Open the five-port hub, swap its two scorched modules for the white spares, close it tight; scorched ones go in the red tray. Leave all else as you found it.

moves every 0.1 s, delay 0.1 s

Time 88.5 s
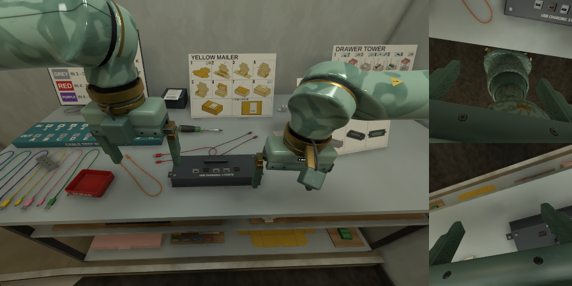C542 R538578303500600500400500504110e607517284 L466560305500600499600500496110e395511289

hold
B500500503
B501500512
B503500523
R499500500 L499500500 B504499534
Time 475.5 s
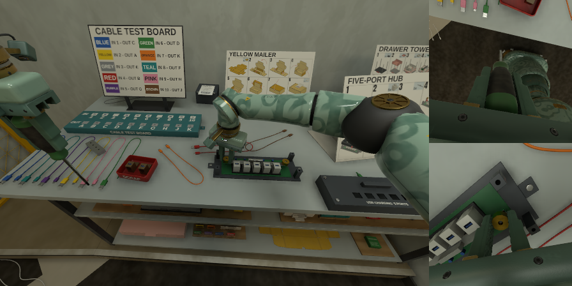C542 R509606347500600500416500555021e565535303 L423550306500600500600500494029e371514259

R501500499500555500500
R501500499501555501500
R501500499501555501500
R501500499500555500500
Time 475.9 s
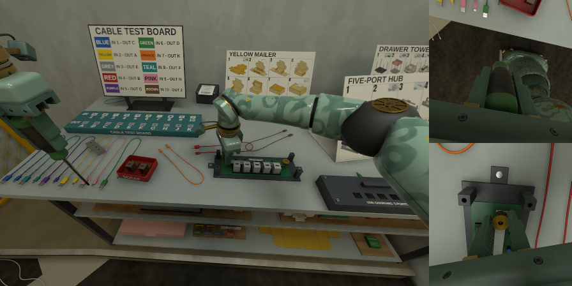C542 R510606347500600500484500599021e566537303 L423550306500600500600500494029e371514259

R501500499500556500500e502509500
R501500499501555500500
R501500498501555500500
R501500498501555500500
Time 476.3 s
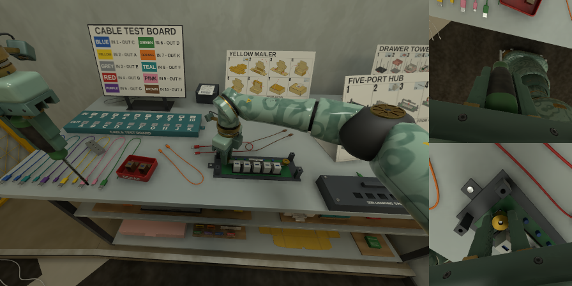C542 R510606347500600500563500578021e566540303 L423550306500600500600500494029e371514259

R501500498500556500500
R501500498500555500500
R501500498500555500500
R500500498500556501500
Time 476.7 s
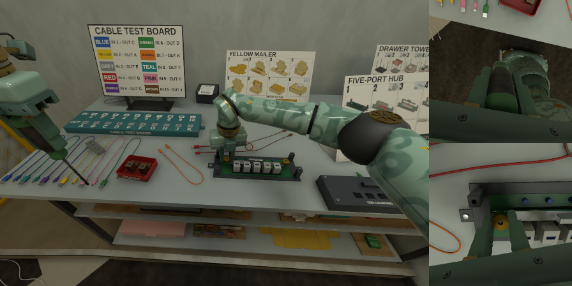C542 R510606347500600500600500505021e566542303 L423550306500600500600500494029e371514259

R500500498501555501500
R500500498500555500500e501512498
R500500498500555500500
R500500498500555501500
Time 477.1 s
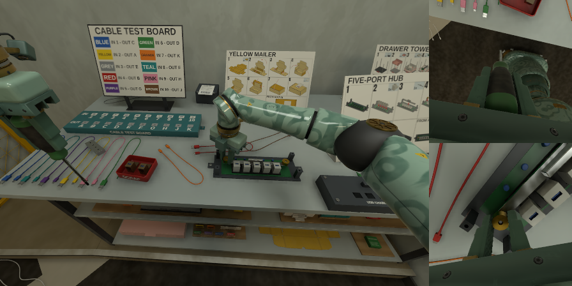C542 R510606347500600500571500430021e567546302 L423550306500600500600500494029e371514259

R500500498500556501500
R500500498500556501500
R500500499500556500500
R500500499501556500500
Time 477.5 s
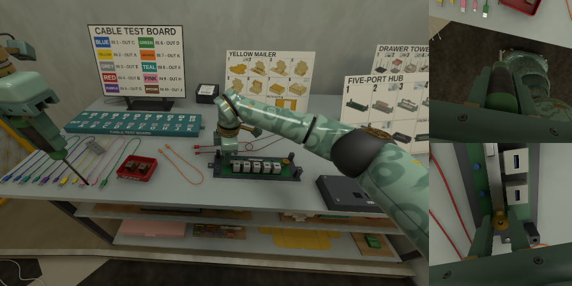C542 R510606347500600500495500400021e567550302 L423550306500600500600500494029e371514259

R500500499501556500500
R500500499501553500500
R500500499501546501500
R500500499501540501500e497513497
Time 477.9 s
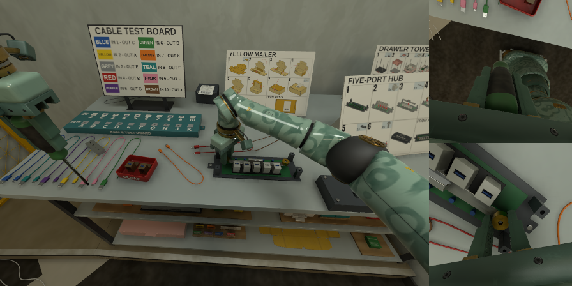C542 R510606347500600500424500435021e566554301 L423550306500600500600500494029e371514259

R500500499500535500500e492521494
R500500499500521500500
hold
hold
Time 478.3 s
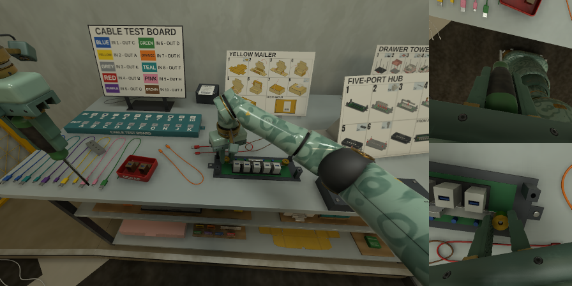C542 R510607347500600500405500468021e564561300 L423550306500600500600500494029e371514259

R500500499500501501510
R500500499500501501506
R500499500
hold
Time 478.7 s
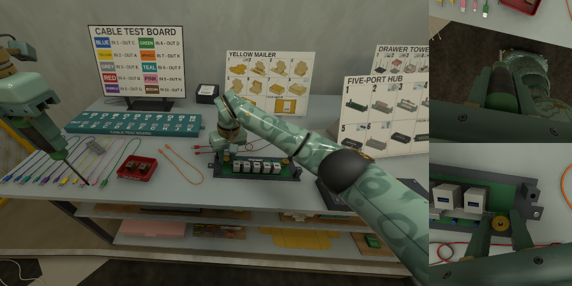C542 R510607347499600500405499469027e564561300 L423550306500600500600500494029e371514259

hold
R500495499
R500487499500500500503
R500486500500487499500
R500493500500465499500
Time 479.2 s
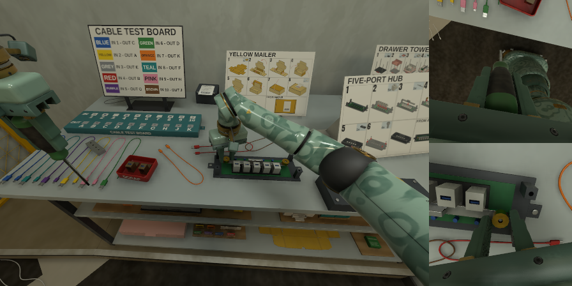C542 R510604347499600500405499469030e564559300 L423550306500600500600500494029e371514259

R500497500500453500500e506485503
R501498500500450500500e507481504
R501499499500449500500
R500499499499449500500
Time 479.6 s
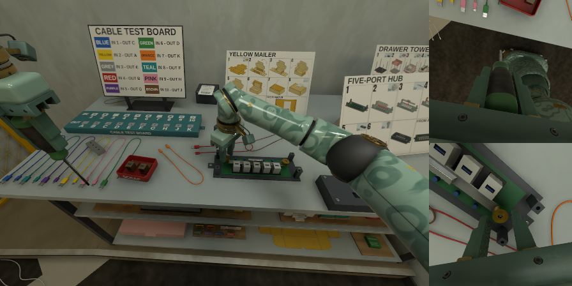C542 R510602347500600501442500419030e566552302 L423550306500600500600500494029e371514259

R500499500499449500500
R500500500500449500500
R501500499500449500500
R500499499500449500500
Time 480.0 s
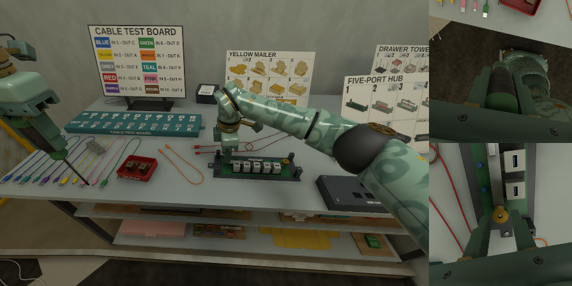C542 R510602347500600500517500401030e567548302 L423550306500600500600500494029e371514259

R500499500500450500500
R500499499500449500500
R500499499500449500500
R501499500500449499500
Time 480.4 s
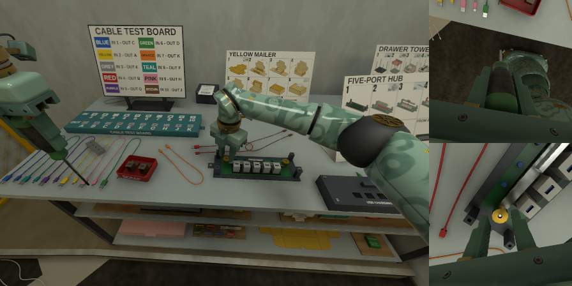C542 R510602347499600500581501442030e567543303 L423550306500600500600500494029e371514259

R500499500500449499500
R500500499499450500500
R500504499499463500500
R500510500500484500500
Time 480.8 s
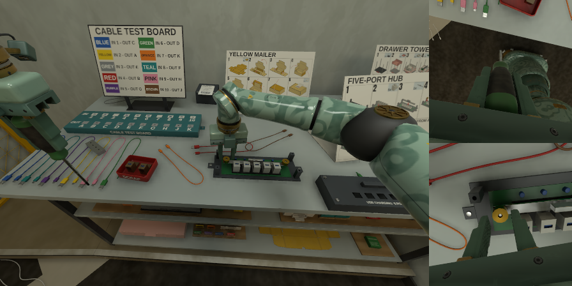C542 R510602347500600500599500516030e567540303 L423550306500600500600500494029e371514259

R500511499
R500507499500500500469
R500503500
hold
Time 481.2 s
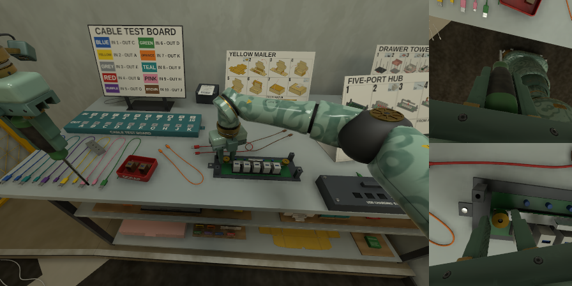C542 R510606347500600500595500531026e566541303 L423550306500600500600500494029e371514259

hold
hold
R500501500501514500500
R500501500501535500500
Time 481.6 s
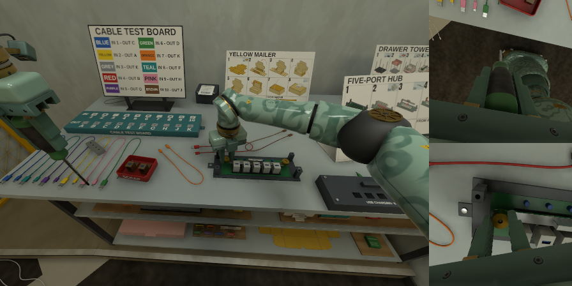C542 R510606347500600500596500528022e566542303 L423550306500600500600500494029e371514259

R500501500500549501500e502511499
R500501499500553501500
R500501499500540500500
R501500500500518500500
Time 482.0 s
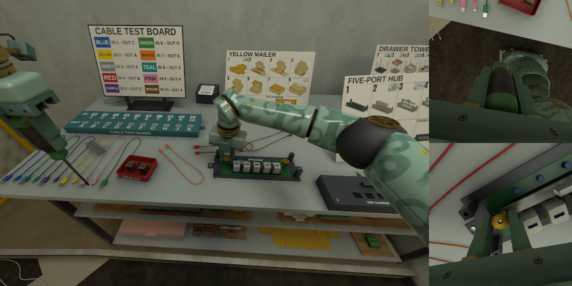C542 R510606347500600500593500463023e567545303 L423550306500600500600500494029e371514259

R501500500500505500500
hold
hold
R501500500500514500500
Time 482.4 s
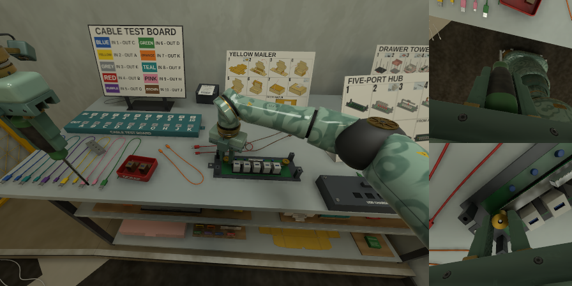C542 R510606347500600500589500455021e567545303 L423550306500600500600500494029e371514259

R501500500500535500500
R501500499500549500500
R500500499500553500500
R500500499500539500500
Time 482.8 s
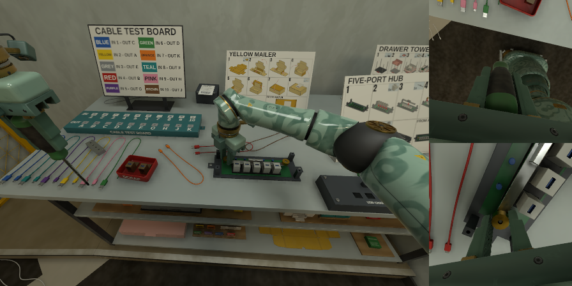C542 R510606347499600500553500415023e567547302 L423550306500600500600500494029e371514259

R500500499500517500500
hold
hold
R500500499500501500506
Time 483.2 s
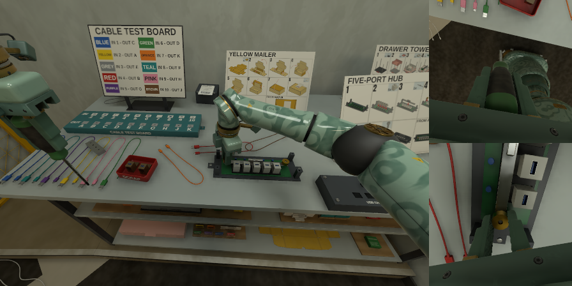C542 R510606347499600500531500405021e567549302 L423550306500600500600500494029e371514259

hold
R501495499
R501478499
R505465498
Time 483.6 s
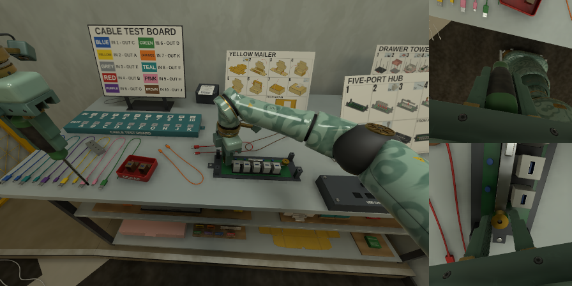C542 R510605347499600500530500405027e567548302 L423550306500600500600500494029e371514259

R524469493500502500500
R544481488500504500503e545494492
R554490486500505500500
R556494485499505500500
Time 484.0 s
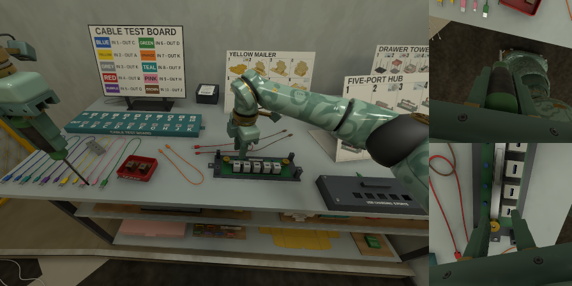C542 R523593344499600501526501404030e578542301 L423550306500600500600500494029e371514259

R555497485499505500500
R555498485499506499503
R556499484499506499500
R556499484500505500500
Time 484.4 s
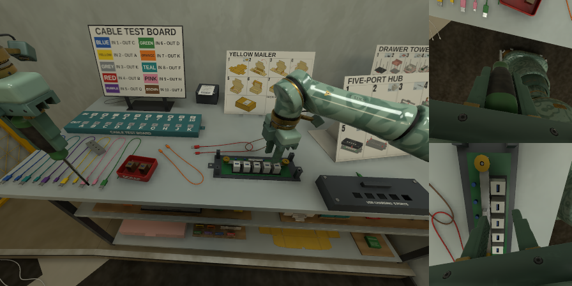C542 R547592338500600500518500402033e600542292 L423550306500600500600500494029e371514259

R556499485500505500500
R555500485499505500500
R556500485499505500500
R555500485499505499500
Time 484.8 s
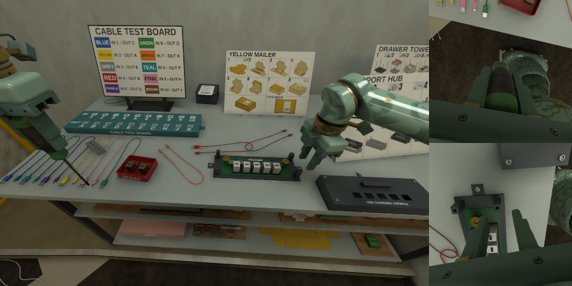C542 R572592331499600501510501401033e618541278 L423550306500600500600500494029e371514259

R555500485499505499500
R556500485500505500500
R555500485500505500500
R555500485500506499500
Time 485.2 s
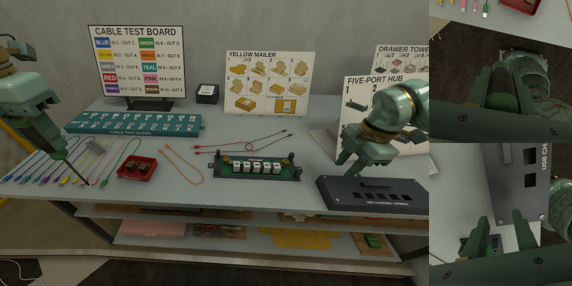C542 R597592325499600500502500400033e629540262 L423550306500600500600500494029e371514259

R554501485500505499500
R549502486500505500500
R529501492
hold
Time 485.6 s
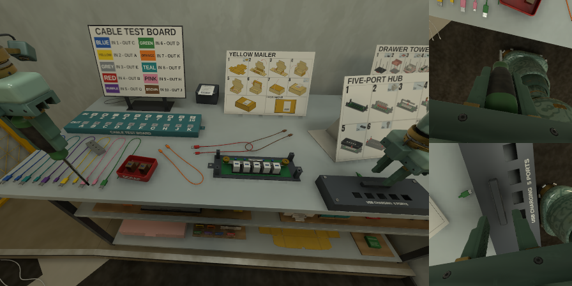C542 R619592319499600501494501400033e635539249 L423550306500600500600500494029e370514259

hold
hold
hold
R500502499
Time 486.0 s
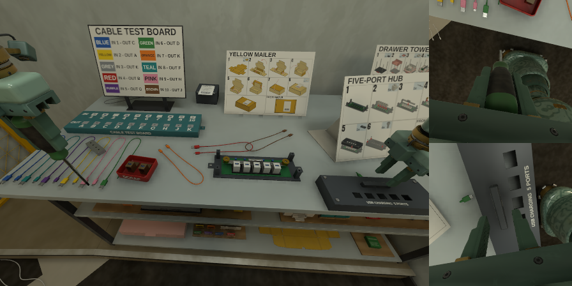C542 R620592319499600501495501400033e635539248 L423550306500600500600500494029e371514259

R500515500
R500527501499499499500
R501524501
R500514500500500500500
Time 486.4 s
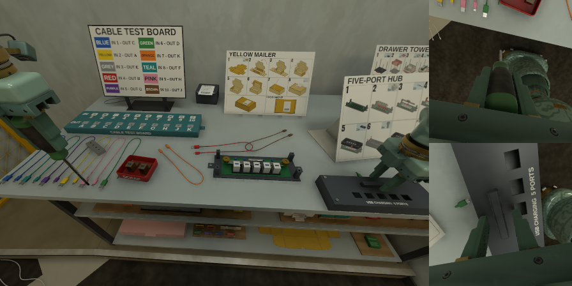C542 R620600319500600499496499400033e635541249 L423550306500600500600500494029e371514259

R500505499
hold
hold
R500500500500500500467
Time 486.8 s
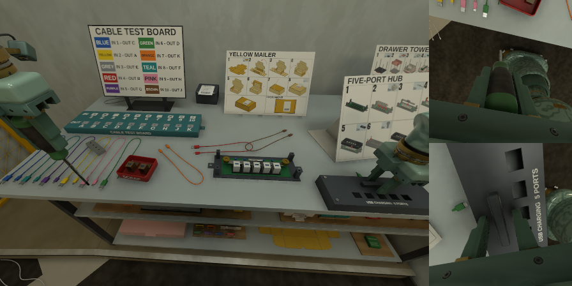C542 R620603319500600500495500400033e635542249 L423550306500600500600500494029e371514259

hold
hold
hold
R500498499
R500494500
